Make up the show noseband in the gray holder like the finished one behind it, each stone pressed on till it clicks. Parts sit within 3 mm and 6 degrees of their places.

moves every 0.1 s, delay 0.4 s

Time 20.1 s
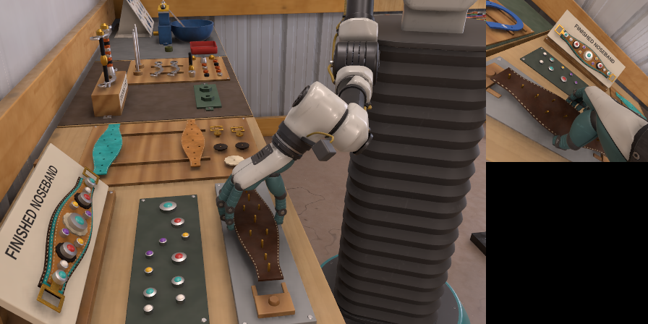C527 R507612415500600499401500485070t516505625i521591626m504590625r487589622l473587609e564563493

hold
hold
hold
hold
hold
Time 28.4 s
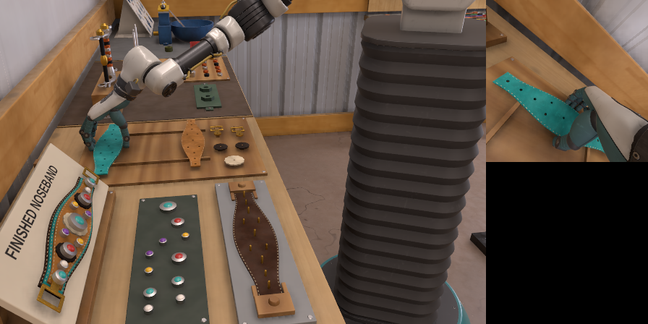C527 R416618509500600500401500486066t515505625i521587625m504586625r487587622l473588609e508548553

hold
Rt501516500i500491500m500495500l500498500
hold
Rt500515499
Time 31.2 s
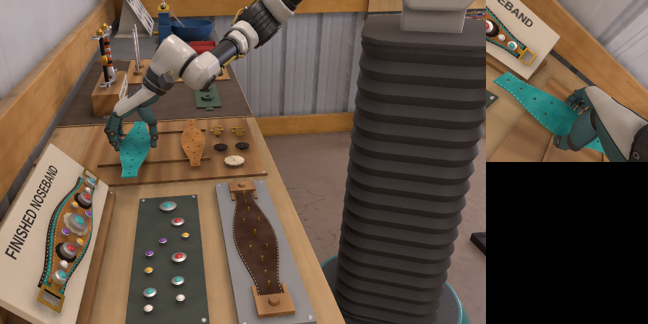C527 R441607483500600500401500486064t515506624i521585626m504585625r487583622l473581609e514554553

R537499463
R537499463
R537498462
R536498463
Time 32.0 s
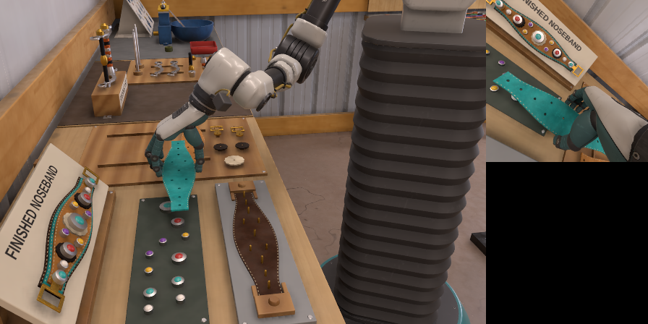C527 R470607453500600500401500485064t515506624i521585626m504585625r487583622l473581609e536570526

R537499463
R537500463
R535503465500499500500
R533506467
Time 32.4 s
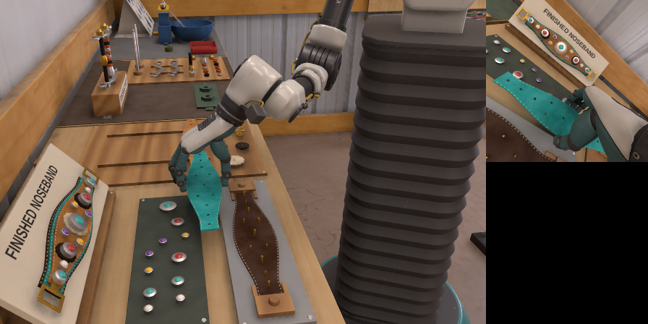C527 R484607438500600500401500484064t515506624i521585626m504585625r487583622l473581609e548570512

R527508474
R521508480
R513505489
R506500496499500500500
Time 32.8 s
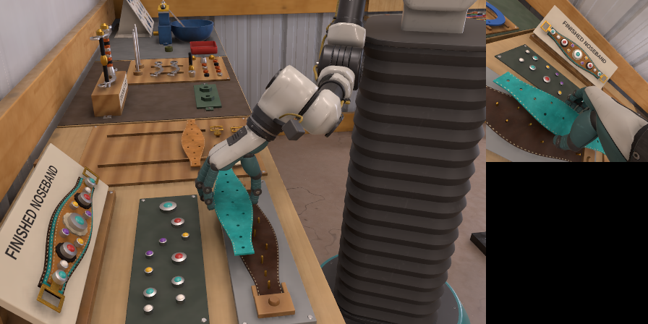C527 R498608423500600500401500483064t515506624i521585626m504585625r487583622l473581609e559566500

hold
Rt501516499m499496499r501498500
hold
hold
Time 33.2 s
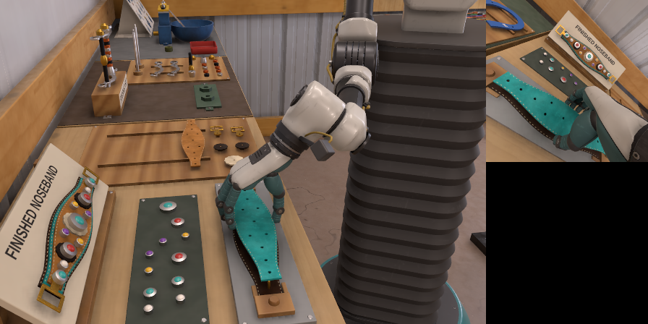C527 R506612415500600501401500483064t515506624i521585626m504585625r487583622l473581609e564563493

hold
R500499501
hold
hold
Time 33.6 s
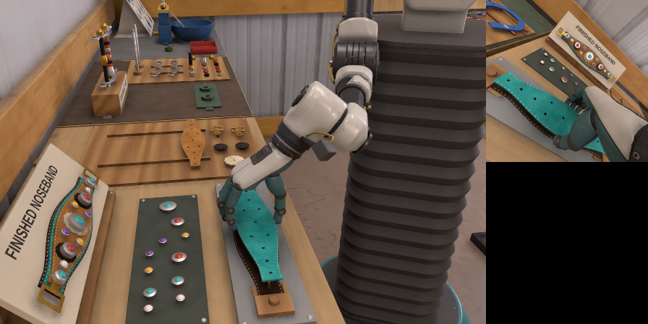C527 R506612415500600500401500483063t515506624i521585626m504585625r488583622l473581609e564563493

hold
hold
hold
hold
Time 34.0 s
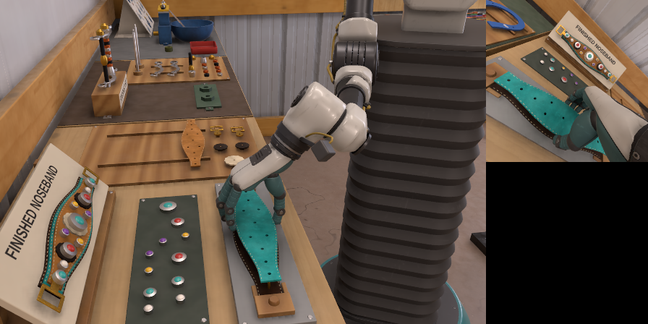C527 R506612415500600500401500483063t515506624i521585626m503585625r488583622l473581609e564563493

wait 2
R501502500
R502505499499500501500
R502504500
R502502500
R501501501
R501501500
R500500501
hold
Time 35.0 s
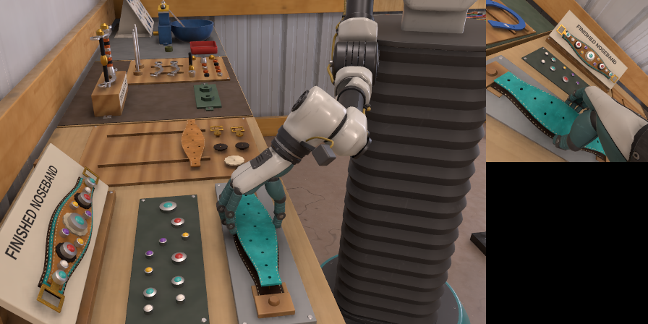C527 R506614414499600499401499483063t515506624i521585626m503585625r488583622l473581609e564563493

R501498501t499515499m501495499
hold
hold
hold
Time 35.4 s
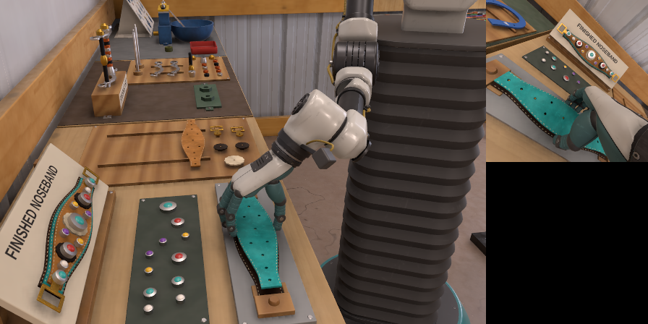C527 R506615414499600499401499483063t515506624i521585626m503585625r488583622l473581609e564563493

R501502500
R501505500
R501504501
Rt500512500i499493500m500497500
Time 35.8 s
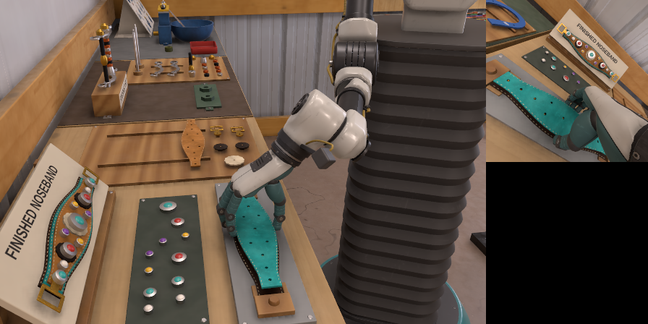C527 R506615414499600499401499483063t515506624i521585626m504585625r488583622l473581609e564563493

Rt500504500i500498500m500499500r500499500
Rt500499500i500501500m500501500r500501500l500501500
Rt500497500i500503500m500503500r500504500l500504500
Rt500495500i500505500m500505500r500506500l501503500
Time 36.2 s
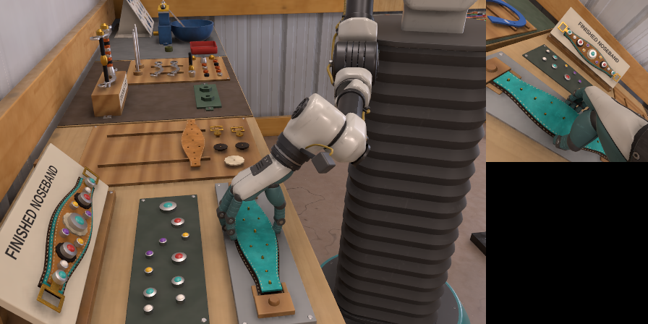C527 R506617414499600499401499483064t515506624i521585626m504585625r488583622l473581609e563563493

Rt500495500i500507500m500507500r500509500l500511498
Rt500497500i500505500
Ri500502500m500503500
Rt500501500
Rl500501500
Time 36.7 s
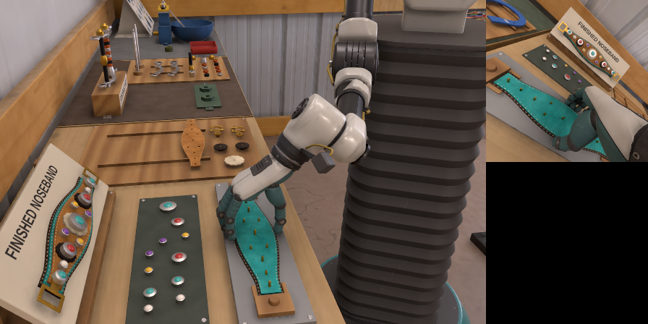C527 R506617414499600499401499483070t515503624i521588626m504588625r488587622l473585609e563563493

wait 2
R501487500
R501476500
R501475500
R502484501
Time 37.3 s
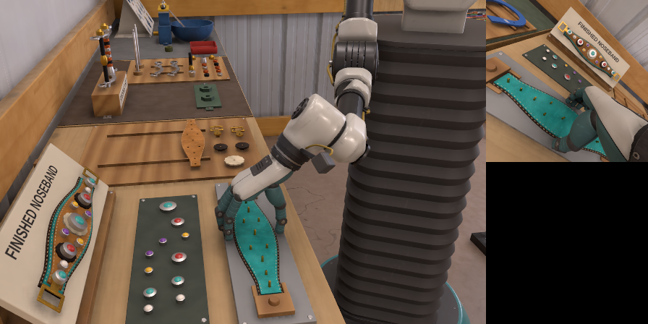C527 R506617414499600499401499483077t515501624i521593626m504593625r488593622l473593608e563563493

R502492501
hold
hold
hold
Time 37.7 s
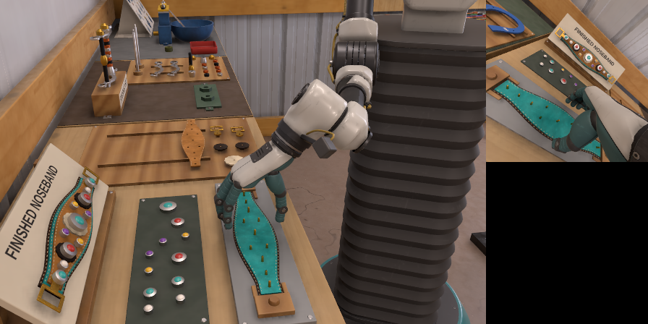C527 R506610414499600499401499483077t515501624i521593626m504593625r488593622l473593608e564563493

B501502497
B504510489
B509520478
B515530466
B520539455
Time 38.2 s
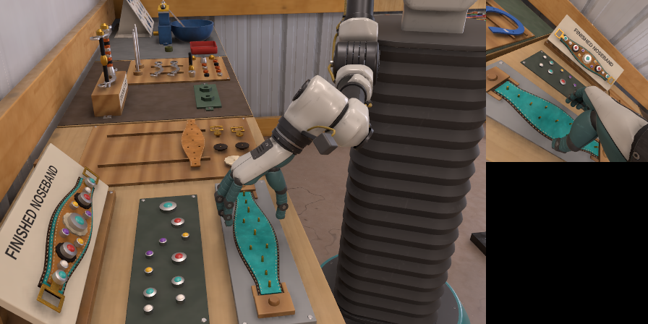C527 R506609414499600499401499483077t515501624i521593626m504593625r488593622l473593608e564563493

B524548446
B526553440
B529556434
B531558431
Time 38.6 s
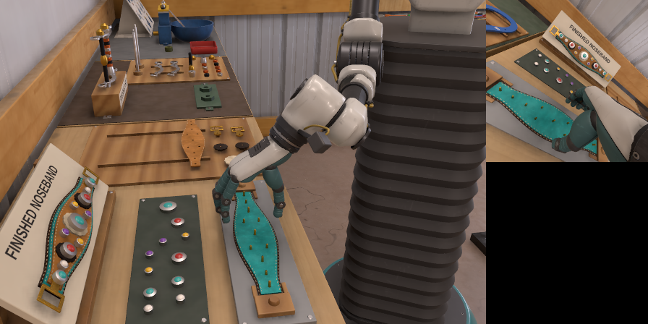C527 R505609416499600499401499489077t515501624i521593626m504593625r488593622l473593608e568563491

B530558432
B529557434
R500499500 B527553438
B525549443
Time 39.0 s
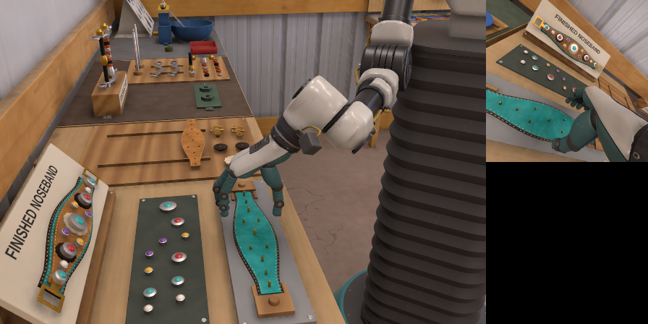C527 R504609420499600499400499509077t515501624i521593626m504593625r488593622l473593608e581563479

B521542452
B516533462
B511523473
B506513484
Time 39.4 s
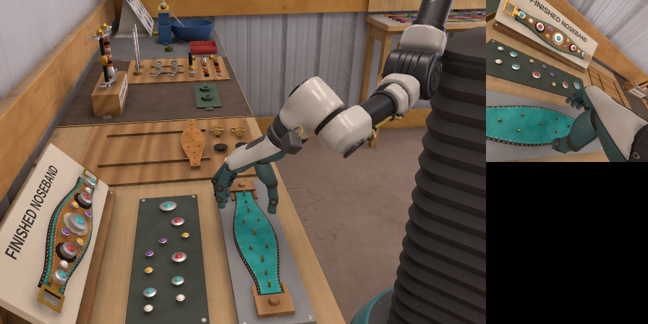C527 R503609424499600500404499526077t515501624i521593626m504593625r488593622l473593608e588563471

hold
hold
hold
hold
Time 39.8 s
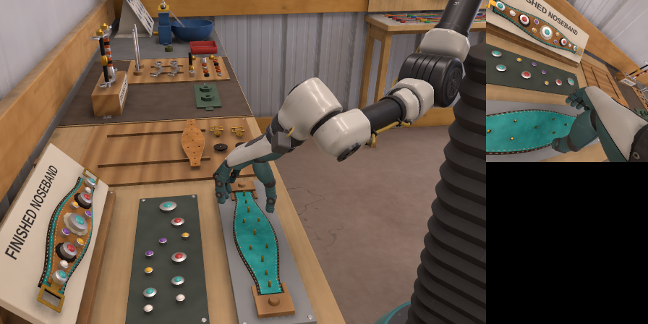C527 R503609426499600500407499538077t515501624i521593626m504593625r488593622l473593608e593563464

hold
hold
hold
hold
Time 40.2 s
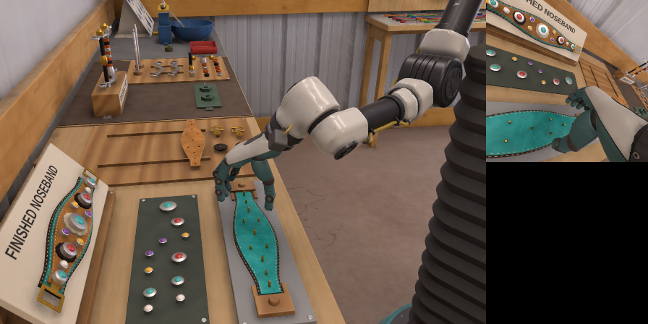C527 R502609428499600500408499539077t515501624i521593626m504593625r488593622l473593608e593563463

hold
R496498514500498500500t500503500m500499500r500497500l500499501
R491498528500495500500t500508500i500498500m500498500
R485498544500492500500t500503500i500499500m500499500
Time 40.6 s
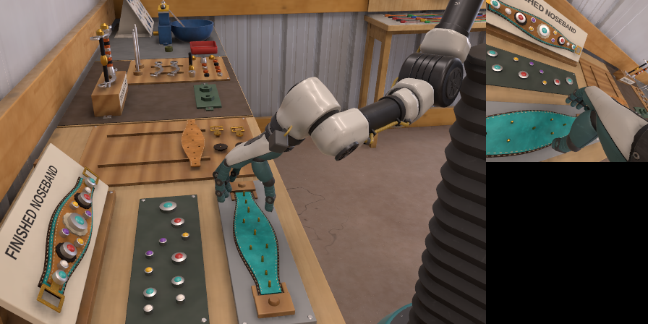C527 R502609427499600500408499538077t515501624i521593626m504593625r488593622l473593608e593563463

R482498552500491500500t500508500i500496500m500497500
R480498557500491500500t500498500i500498500m500498500
R480498557500491500500
R481497556500490500500
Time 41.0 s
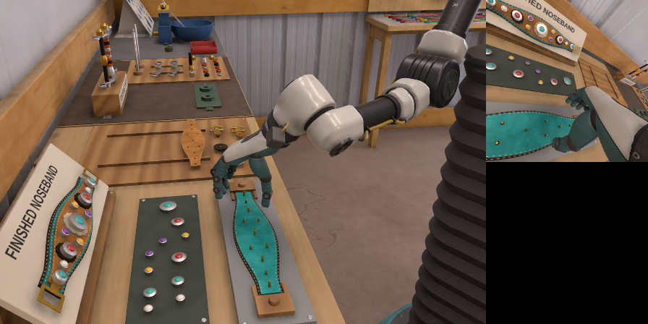C527 R500609434499600500406499535071t515505624i521592626m504592625r488591622l473592608e592566471

R481497556500490500500
R481497556500490500500
R480498556500491500500
R480498557500491500500
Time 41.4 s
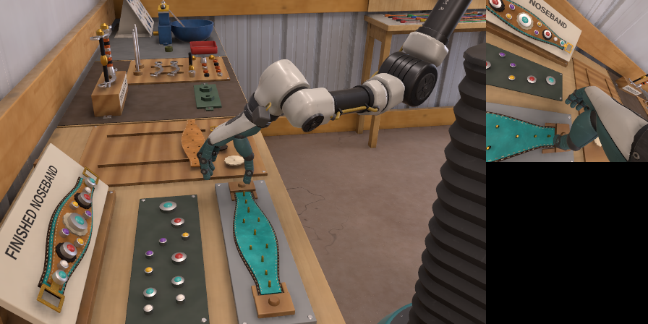C527 R491609457499600500403499522069t515505624i521590626m504590625r488591622l473592608e587569490

R480498557501491500500
R480498557501490500500
R481498556500490500500
R481499556500490500500
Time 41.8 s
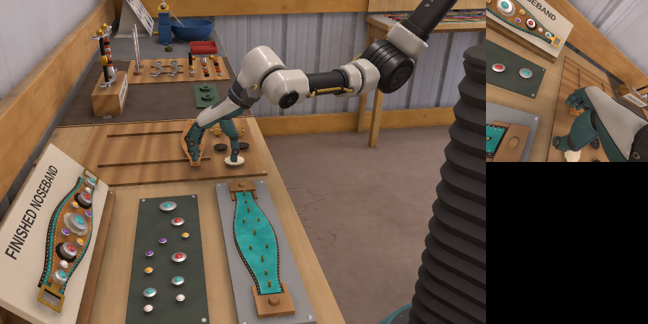C527 R484609476500600499401500511070t515504624i521590626m504590625r488591622l473592608e583567506

R482501553500492500500
R485501544500493501500
R489501533500495501500
R494500518
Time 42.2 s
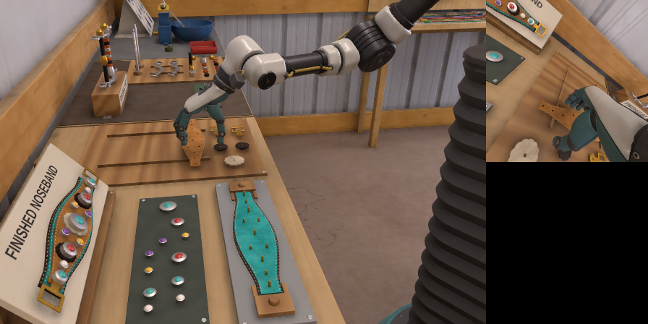C527 R476609499500600500400500497070t515504624i521590626m504590625r488591622l473592608e578559524

hold
hold
hold
hold
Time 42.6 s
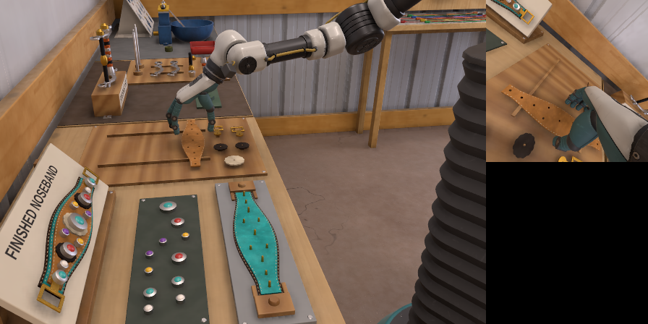C527 R469610518500600500401500486070t515504624i521590626m504590625r488591622l473592608e572551531

hold
R502498499
hold
hold
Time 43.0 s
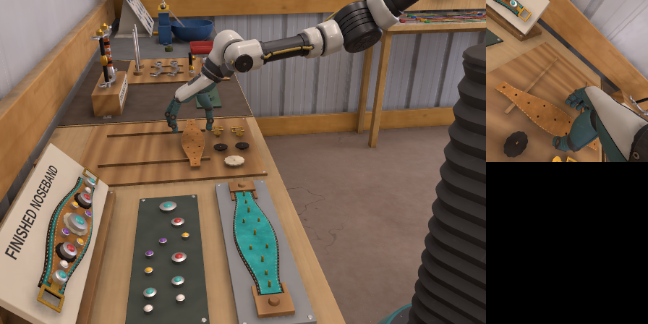C527 R469611518500600500401500486070t515504624i521590626m504590625r488591622l473592608e572551531

R502498499
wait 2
R502507499
R502515499
R502518499
R501514499
R501508500
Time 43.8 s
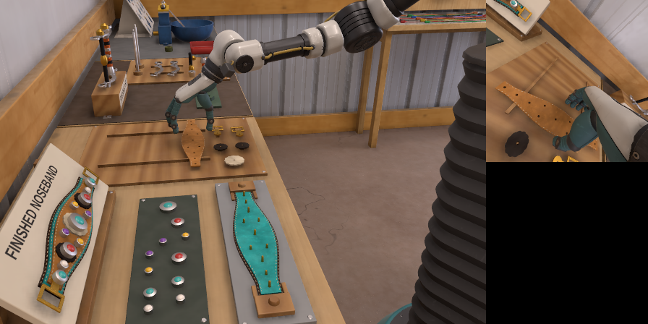C527 R469611518500600500401500486070t515504624i521590626m504590625r488591622l473592608e573551531

hold
hold
Rt500506500i500495500m500494500r500495500l500493501
R502498499t500502500i500501500m500499500r500494500l500495501
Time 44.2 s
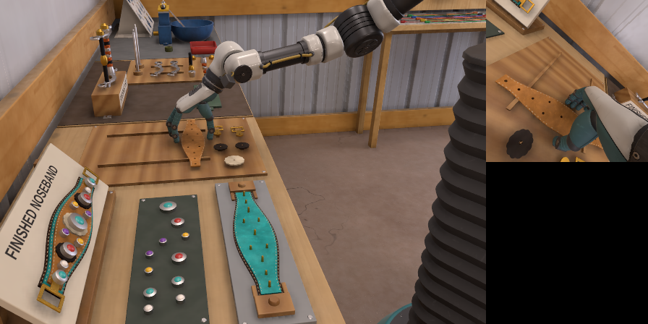C527 R469618518500600500401500486070t515504624i521590626m504590625r488591622l473592608e572552527

Rt500507500i500498500m500499500r499494500l500496501
Ri500496500m500495500l500495500
Rt500505500i500490500m500495500r500495500
Rt500504500i500496500m500495500r500495500
Rt500499500i500501500m500495500
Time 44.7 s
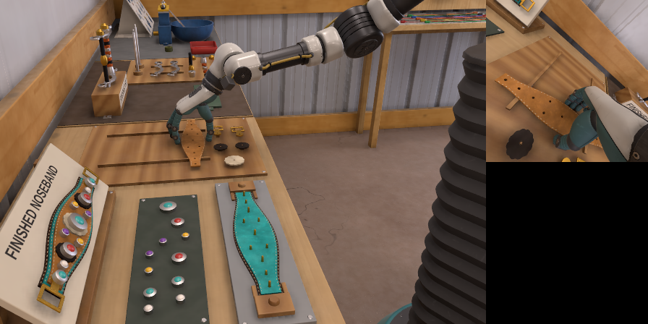C527 R469618518500600500401500486064t515507624i521587626m504586625r488587622l473587609e572553526

Rt500506500i500499500m500499500l500499500
Rt500512500i500495500m500499500
Rt501517498i500493499m500499499
Rm500497499
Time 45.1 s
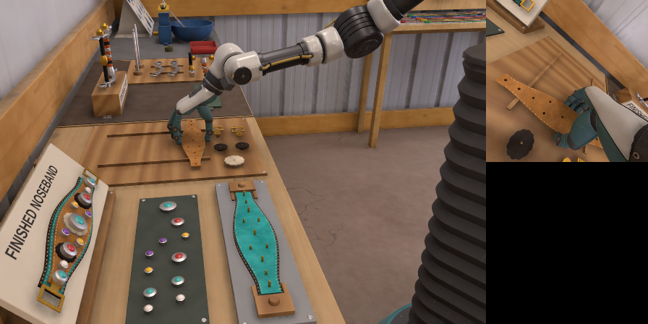C527 R469618518500600500401500486057t515510624i521583626m504583625r487581622l473582609e572553526

Rt500515498i500491499m500495499l500498500
Rr501497499
hold
hold
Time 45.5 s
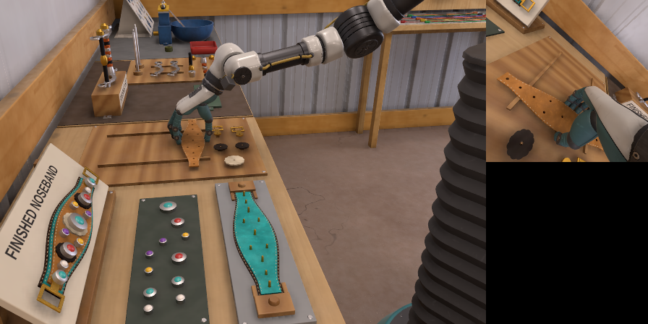C527 R469618518500600500401500486056t515512625i521584626m504583625r487581622l473581609e572553526

hold
hold
R502497500
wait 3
R501486500
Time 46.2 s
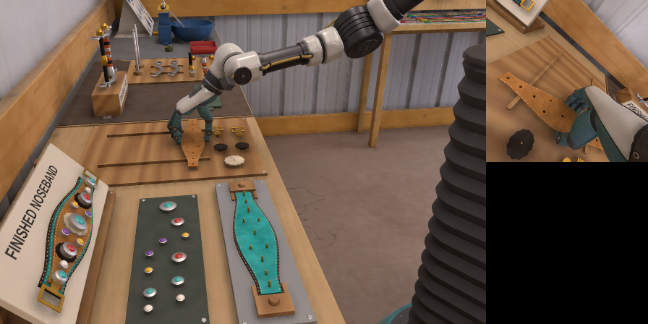C527 R469618518500600500401500486055t516513624i521584625m504583625r488581621l473579609e572553526

R501475499
R503469494500499500500
R507473486
R512482472t498514499r500498500
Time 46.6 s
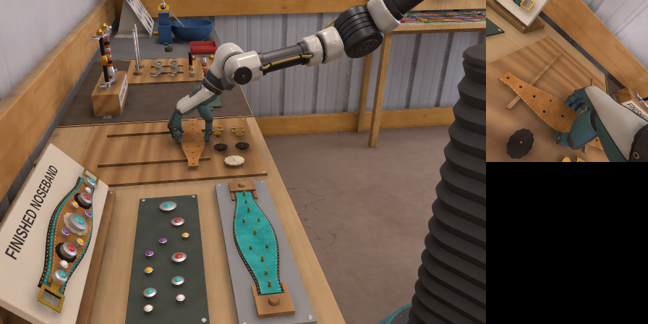C527 R469618518500600500401500486055t516513624i521584625m504583625r488581621l473579609e572553526

R516491461
R518497452
R519498451
R518498450500499500500t501515498i500492500
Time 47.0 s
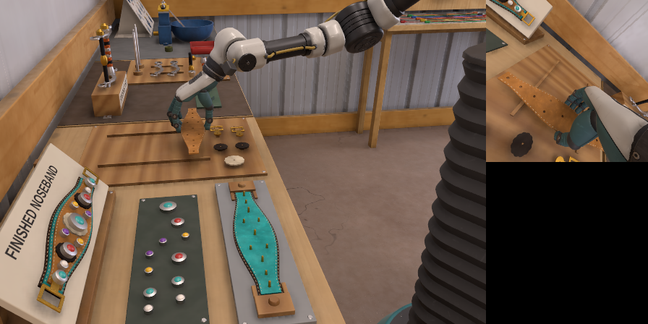C527 R470608515500600500401500486055t516513624i521584625m504583625r488581621l473579609e573551532

R519498451
R519498451
R519498451
R518498451
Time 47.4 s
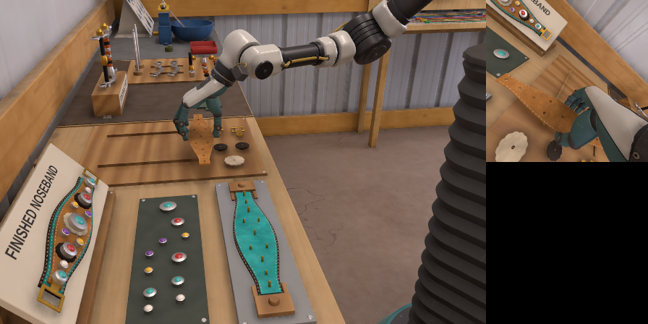C527 R477607497500600500401500486055t514512625i521583625m504582625r488581621l473579609e577557528

R519499450500499500500
R519499451
R519499451
R519498451
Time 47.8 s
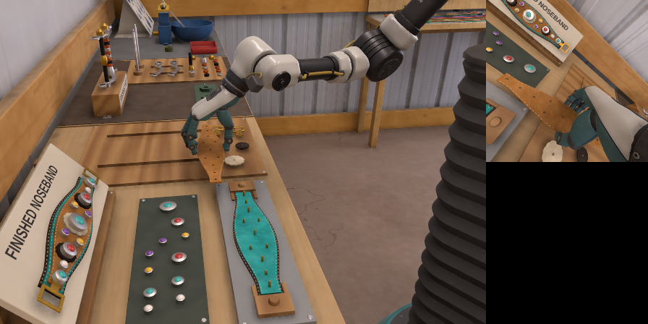C527 R484607478500600500401500485055t515512624i521583626m504582625r488581621l473579609e581564516

R519498451500499499500
R519498451
R519498452500499500500
R519499452
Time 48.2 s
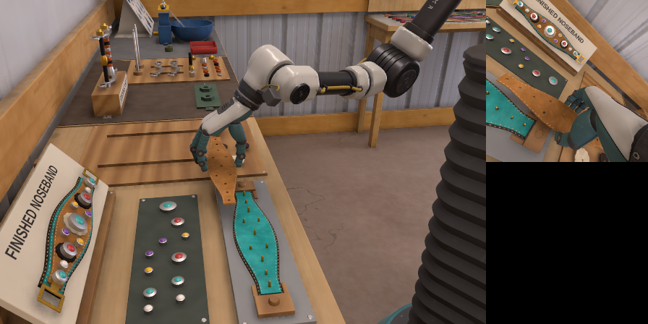C527 R491607458500600500401500484055t515512624i521583626m504582625r488581621l473579609e586569500

R518500452
R518504454499499500500
R517507457
R515509465
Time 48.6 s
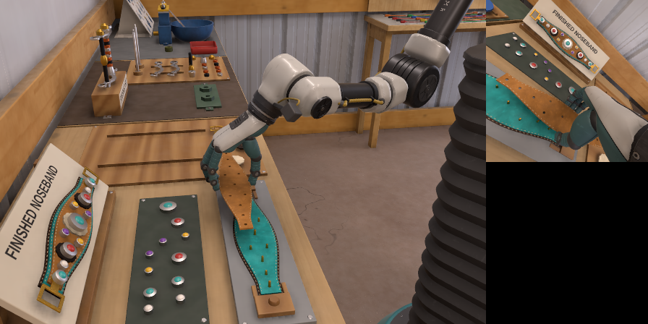C527 R498607439501600500401501483055t515512624i521583626m504582625r488581621l473579609e591570484

R511507473
R507504484
hold
hold
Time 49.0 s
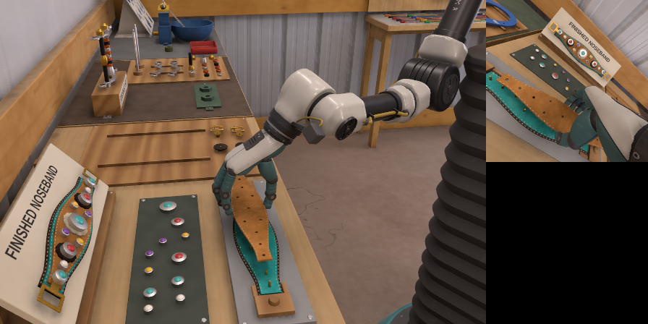C527 R504610421501600500402500482055t515512624i521583626m504582625r488581621l473579609e596567470

Rt502515498i499492499
hold
hold
hold
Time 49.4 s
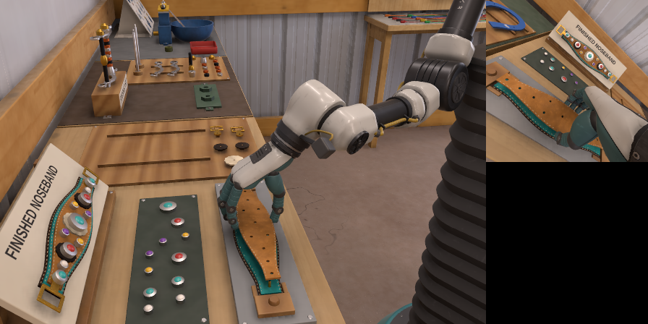C527 R506612416501600500402500482055t515512624i521583626m504582625r488581621l473579609e597566465

R501499501
hold
hold
Rt499515498m501495500
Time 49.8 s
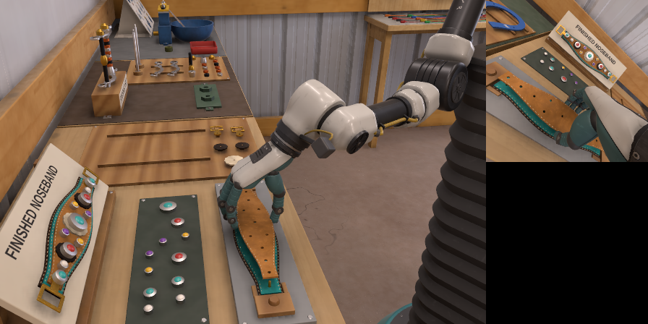C527 R506612416501600499402500482055t516513624i521584625m504582625r488581621l473579609e597566465

R501498500
hold
hold
hold
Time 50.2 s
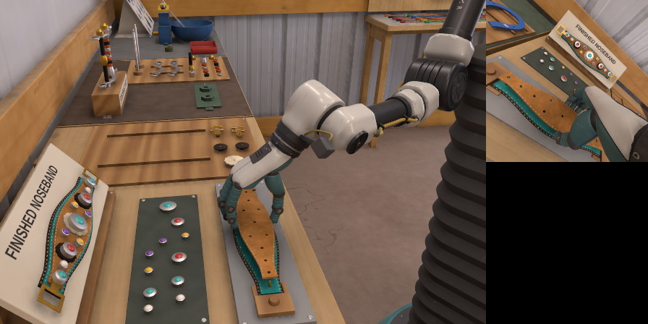C527 R506612416501600499402500482055t516513624i521584625m504582625r488581621l473579609e597566465

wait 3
R501502499501500500500
R502505498502500500500
R502505498
R502502499
R501501500
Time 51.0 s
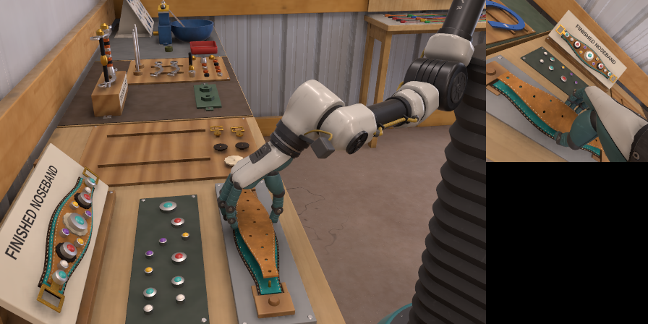C527 R506612416501600500402500482055t516513624i521583625m505582626r488581621l473579609e597566465

R501501500
R501501500
Rt498515498m500495499
hold
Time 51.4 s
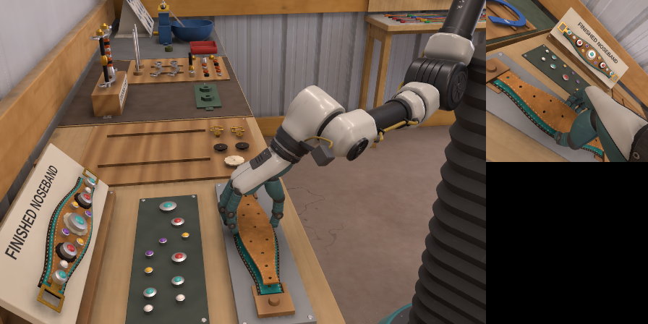C527 R506614415501600501402501482055t516513624i521583625m505582626r488581621l473579609e597565464

hold
R501500500
R501501500
R501501500
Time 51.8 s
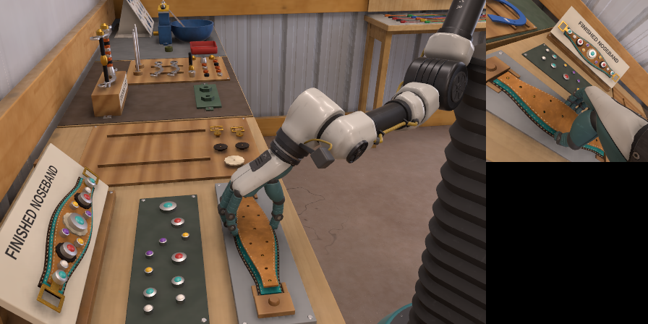C527 R506615415501600501402501482055t515513624i521583625m504582625r488581621l473579609e597565464

Rt500511499i500494500m500496499r500499500
Rt500504500i500498500m500499500
Rt500499500i500501500m500501500r500501500l500501500
Rt500497500i500503500m500503500r500504500l500504500
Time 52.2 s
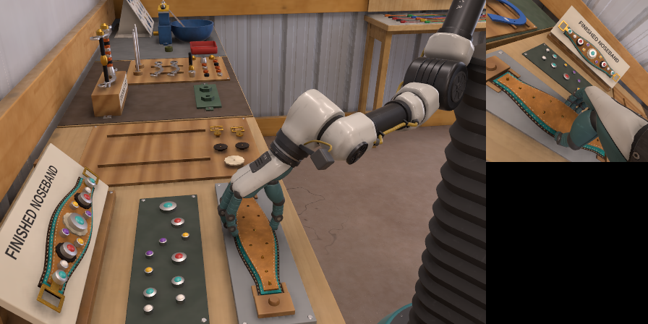C527 R506616415501600501402501482055t515512624i521583625m504582625r488581621l473579609e597565464

Rt500496500i500505500m500506500r500506500l500505500
Rt500493500i500506500m500507500r500507500l500511499
R502498500t500495500i500503500m500504500
Rm500501500r500503500
